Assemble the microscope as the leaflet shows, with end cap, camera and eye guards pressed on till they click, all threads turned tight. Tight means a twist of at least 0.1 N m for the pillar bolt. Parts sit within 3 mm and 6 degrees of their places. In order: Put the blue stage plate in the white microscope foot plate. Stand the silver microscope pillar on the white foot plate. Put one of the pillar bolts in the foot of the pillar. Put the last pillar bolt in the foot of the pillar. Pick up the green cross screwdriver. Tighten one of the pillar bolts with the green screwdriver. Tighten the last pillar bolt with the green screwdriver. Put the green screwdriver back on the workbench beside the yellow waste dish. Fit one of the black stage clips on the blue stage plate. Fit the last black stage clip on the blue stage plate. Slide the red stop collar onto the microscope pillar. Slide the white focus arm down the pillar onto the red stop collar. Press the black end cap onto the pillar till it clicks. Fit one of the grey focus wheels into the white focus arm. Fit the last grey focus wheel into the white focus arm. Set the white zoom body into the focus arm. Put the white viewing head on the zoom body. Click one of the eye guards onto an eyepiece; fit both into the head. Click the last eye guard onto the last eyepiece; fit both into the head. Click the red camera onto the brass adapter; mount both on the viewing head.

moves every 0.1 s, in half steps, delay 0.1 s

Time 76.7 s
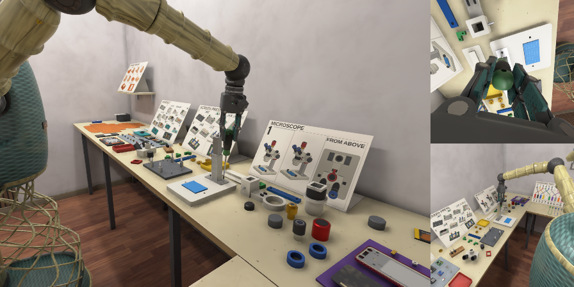C514 R514541454492599508403494475031e431450374

R498500501508390491500e509534478
R498498501510392490500
R498498501510392490500
R497500500508394491500e507530482
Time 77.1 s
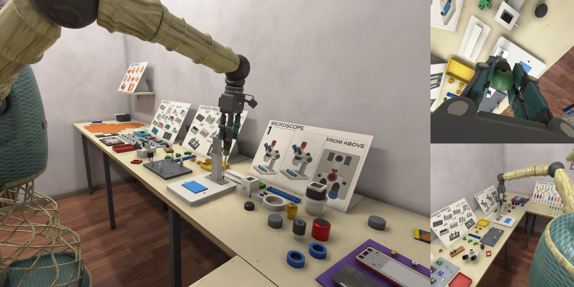C514 R515541454492599508452503412031e433457370

R498500501508396491500
R498500501507420492500
R498498501504456495500
hold
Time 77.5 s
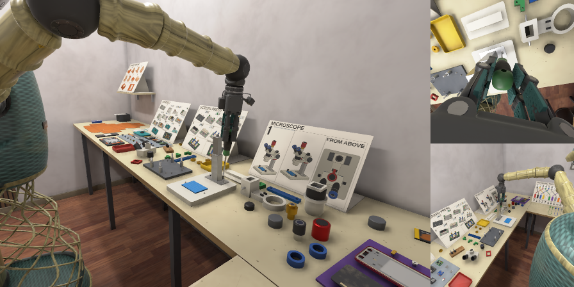C514 R514541454492599508516509402031e434463367

R498498501500496500500
hold
hold
hold
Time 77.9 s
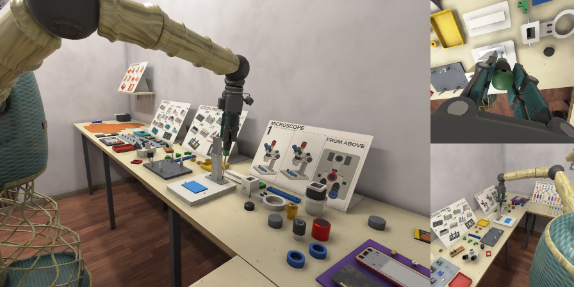C514 R514541454492599508520509402031e434463366

R501500502
R504502499
hold
R500502500
R497502500
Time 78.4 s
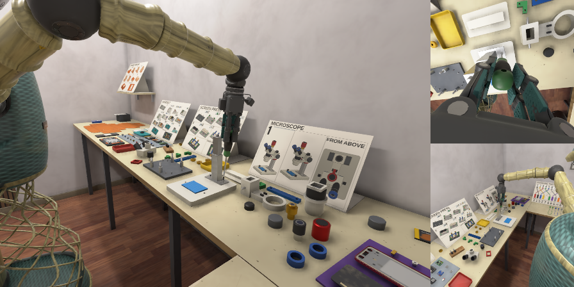C514 R515542454492599508520509402031e434463367

R498506501
R498506501
R498506501500508500500e503508498
R497506502495542504500e500498503
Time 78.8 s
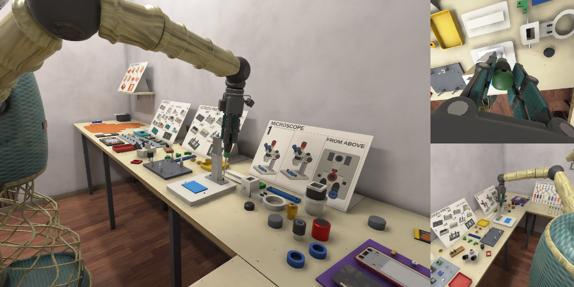C514 R515543454492599508520510402031e434464367

R497506502492580506500
R498506504490600507500
R498506504489604508500e496474518
R500506503492608509500
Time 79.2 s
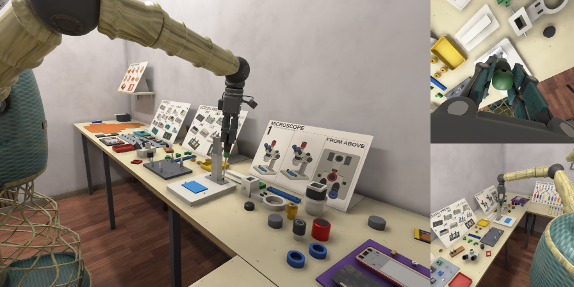C514 R515543454492599507471505405031e434460369

R500506500492608509500
R500506500492608509500
R500506500492612509500e491470522
R500506500490612510500
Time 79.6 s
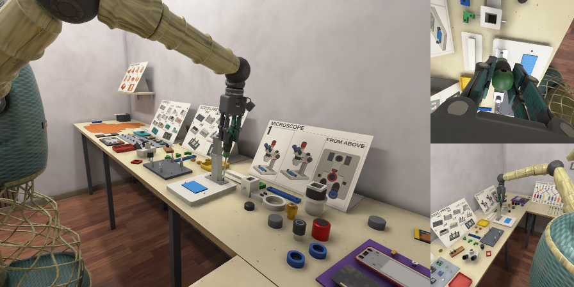C514 R515543454491599508411495454031e432454373

R500506500489612508500e490468527
R497506500489612508500
R497506500489614508500
R497506500490614510500
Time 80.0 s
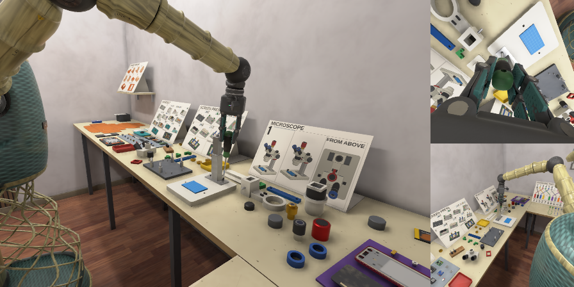C514 R515543454491599509407489535031e430447378

R498508501488616511500e489460548
R498506501488618511500e489462553
R498506501488618511500
R497506500488618511500
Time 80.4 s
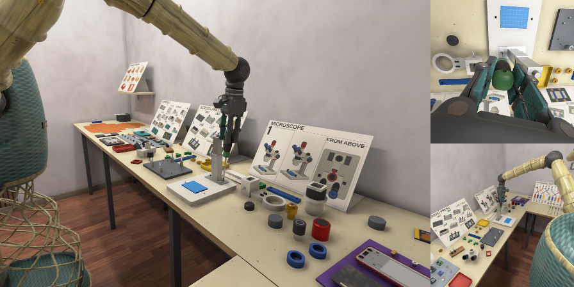C514 R515543454492599509467489594031e427438387

R496506501488618511500e486466565
R498508501487618512500
R498508501488618514500
R498508501490618513500e486474578
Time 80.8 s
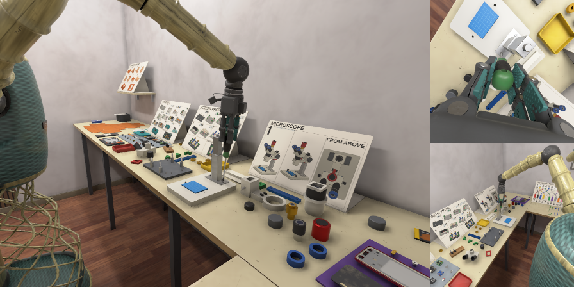C514 R514543454492599509551496586031e424430400

R496508501487618512500e485478581
R497506500488608511500
R497504500492564509500
R497500500496516505500
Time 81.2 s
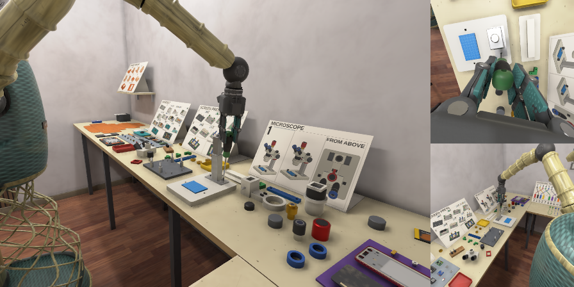C514 R515543454493599509598505518031e420424416

R497494500500498503500
R497490500501490502500
R498488501503452498500
R500492500507408492500e515516436
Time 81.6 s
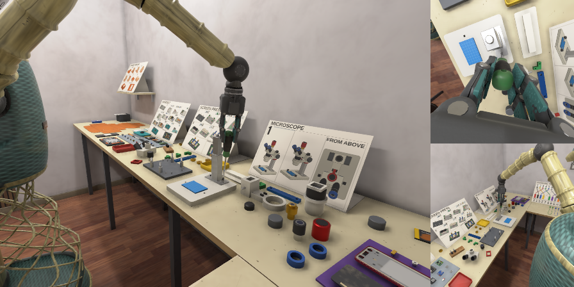C514 R514542454492599509599507514031e420424417

R500498497508388491500e519524421
R500500497511386492500
R498498501511384492500
R498498501510386490500
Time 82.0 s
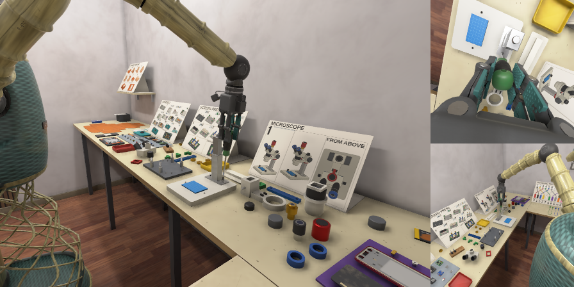C514 R515541453491599508562499578031e423428403

R500498500510386490500e518536437
R500500500510386490500
R500500500510384490500e517542443
R498500501510386490500
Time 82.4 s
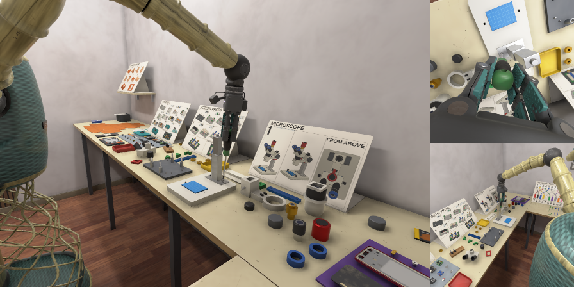C514 R515541454491599508480490598031e426436390

R500498503510384490500
R500498503510384490500e513542458
R498500501510388490500
R500502500510390490500
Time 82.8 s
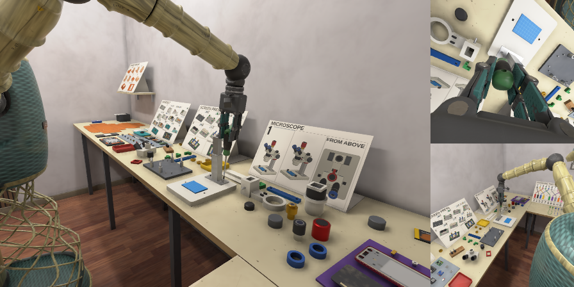C514 R515541454491599508413489547031e429444380

R498498501510390490500e512538469
R498498501510388490500
R498498501510390490500
R498500501510392490500e511536477
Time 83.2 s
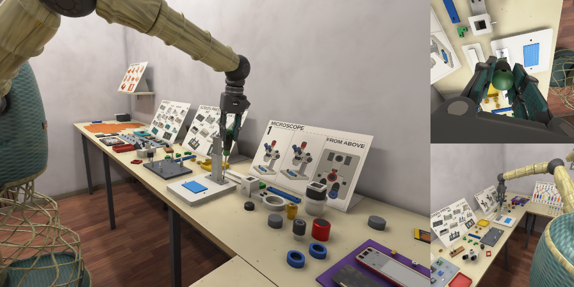C514 R515541454492599508406495466031e431452373

R498500501507392490500
R498500501508392491500e509534481
R498498501508394491500
R498500501510396490500
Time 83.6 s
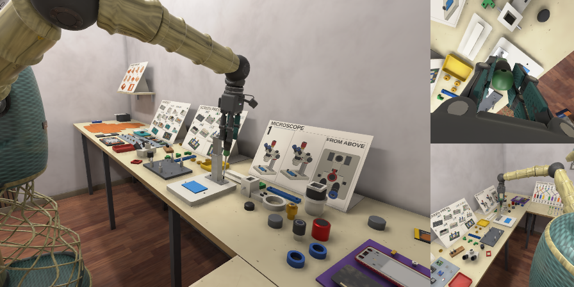C514 R515541454492599508460504409031e433459368

R498498501507416492500e505524486
R497498500505452496500
R498498501502482499500
hold
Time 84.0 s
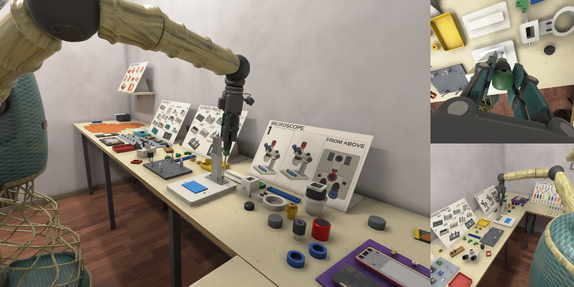C514 R515541454492599509518510402031e434464366

hold
hold
hold
R502502499
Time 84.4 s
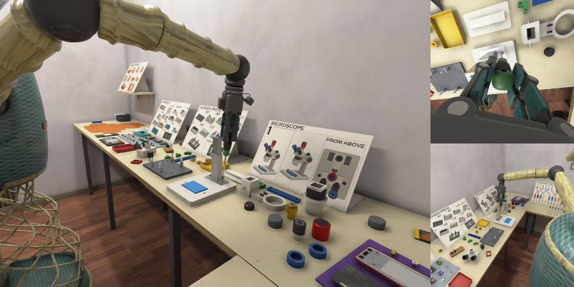C514 R514541454492599508519510402031e434464366

R503504498
hold
R500502500
R498504501
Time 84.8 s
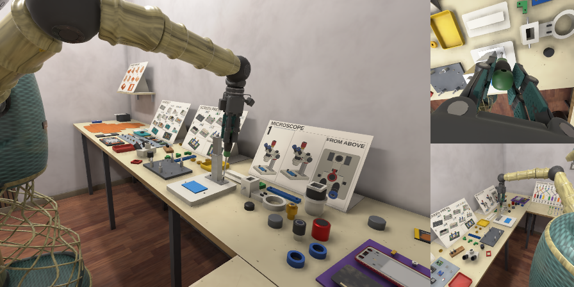C514 R515542453492599508519510402031e434465366

R498506501
R498506501
R498506501500506500500
R497506502494542502500
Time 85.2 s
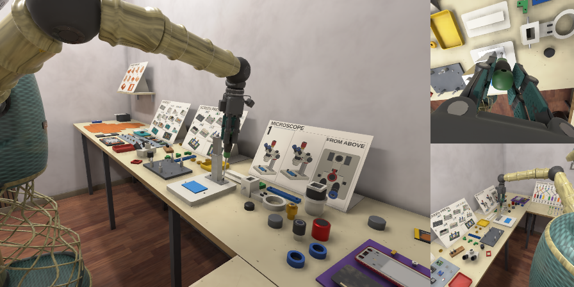C514 R515543453492599509519510402031e435465366

R496506505491580504500
R498506504489600508500e497476520
R500506503490606510500
R500508500492608509500
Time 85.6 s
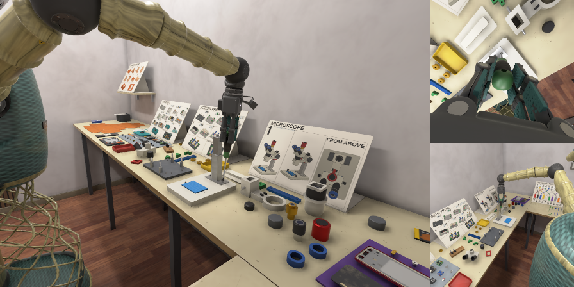C514 R515543454492599507461503408031e434461368

R498506501492608509500e494472519
R498506501492608509500
R500508500490610510500e493470525
R500508500490612510500e493470525
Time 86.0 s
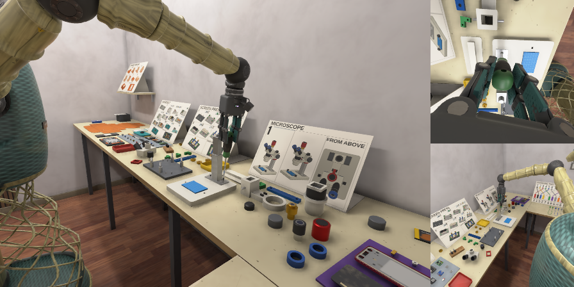C514 R515543454491599508407495463031e432454372

R500506500490612510500e491466529
R498506501490612510500
R498506501490612510500e489464536
R497506500487612510500
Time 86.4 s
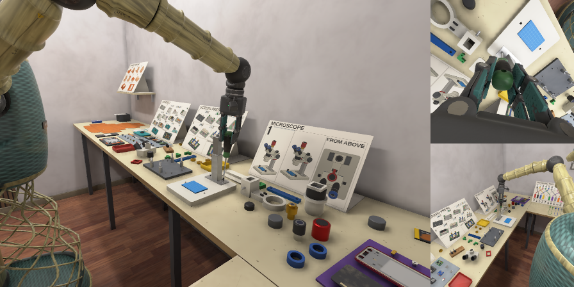C514 R515543454491599509411488545031e430447378

R497508500488616511500e488462544
R498508501488618511500e489462548
R497508500488618511500e486460555
R498508501488616511500e485460561
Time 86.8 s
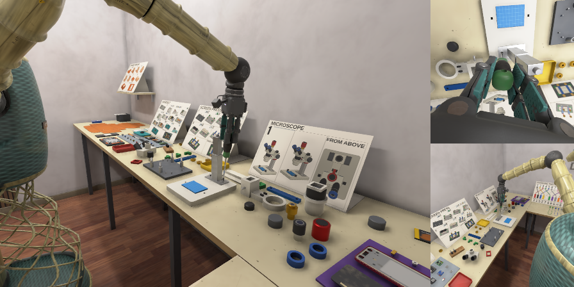C514 R515543454492599509477489597031e428439386

R497506502488620511500e484462566
R497508502487620512500
R498508501487618512500
R498508501488618514500e484474576
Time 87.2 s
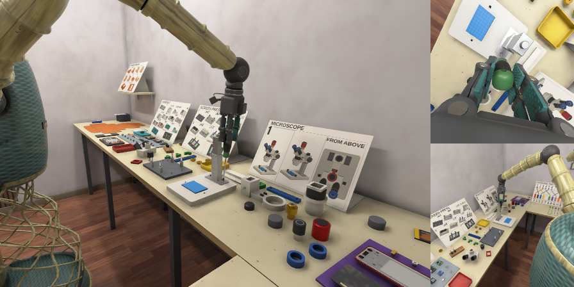C514 R514543454492599510560497580031e424430399

R497508500490618513500e486478575
R497506500488608511500e486482575
R497504500492564509500
R498498501496516505500
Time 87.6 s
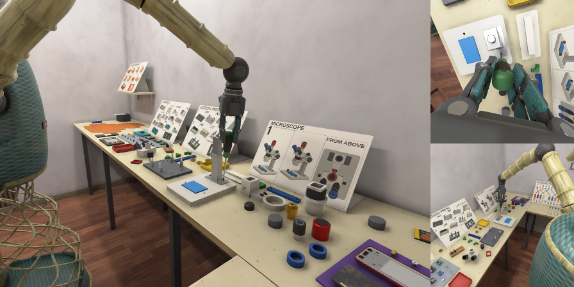C514 R515543454493599509599506513031e421425414

R499494498500498503500
R498490497501490502500
R497488500503452498500
R498492501507408492500
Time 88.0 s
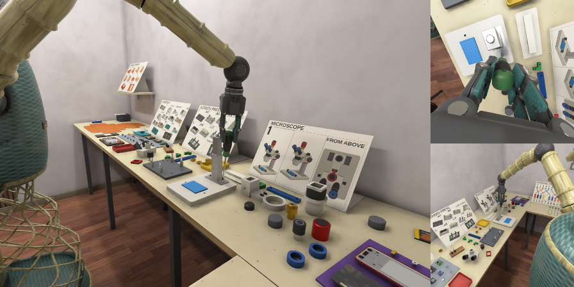C514 R514542454492599509598506518031e420424416

R500496500508388491500e518524427
R500500497511386492500
R500500500511384492500
R498498501510386490500
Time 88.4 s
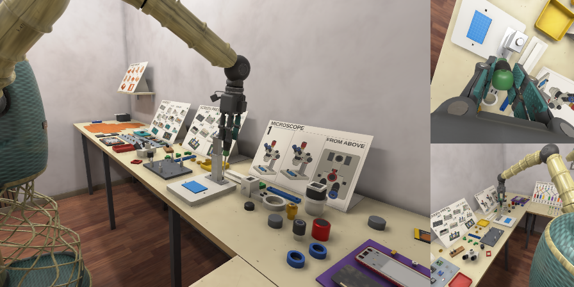C514 R514542453491599509553498585031e423429402

R498498501510386490500e516536438
R498500501510384490500
R502500499510386490500e517542443
R501498502510386490500
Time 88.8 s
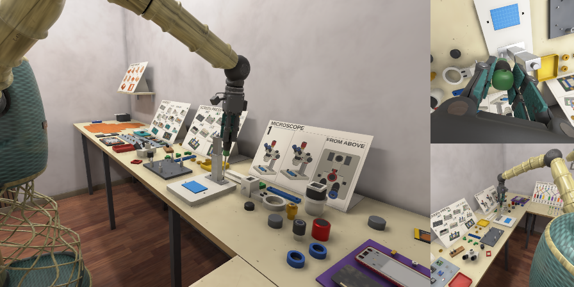C514 R514541454491599508470490595031e427436389

R498498501510384490500
R498498501510386490500e513542458
R498500501510386490500
R500502500510390490500
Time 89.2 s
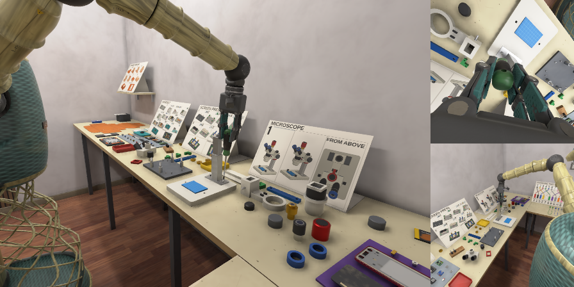C514 R515541454491599508408489538031e430445379

R500500503510390490500e510538470
R498498504510390490500
R498498501508390491500
R498500501508390491500e511536477
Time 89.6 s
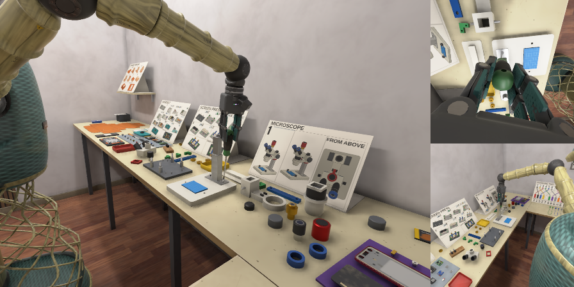C514 R515541454492599508410496457031e432453373

R498500501510392490500
R497500500510394490500
R497498500508394491500e507532482
R498498501508394491500
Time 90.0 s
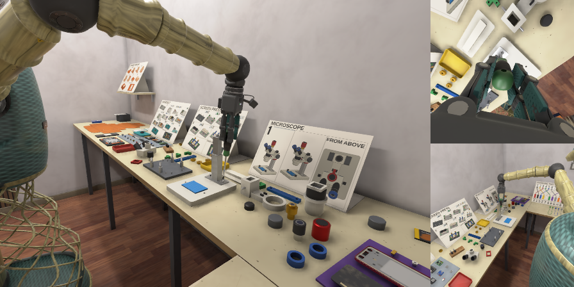C514 R514542454492599508469505405031e433460368

R500500500507416492500
R498498501505454496500
R498498501502484499500
R500498503
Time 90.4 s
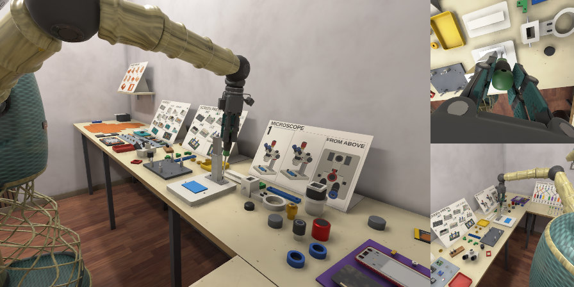C514 R515541454492599509519510402031e434464366

hold
R498498501500500500500
hold
R500500500
R503502498500498500500
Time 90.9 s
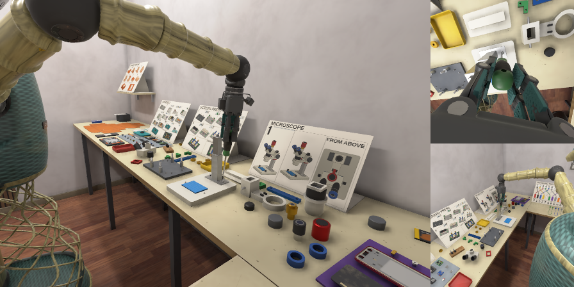C514 R515542454492599509519510402031e434464366

R503504498
hold
R498502501
R498504501
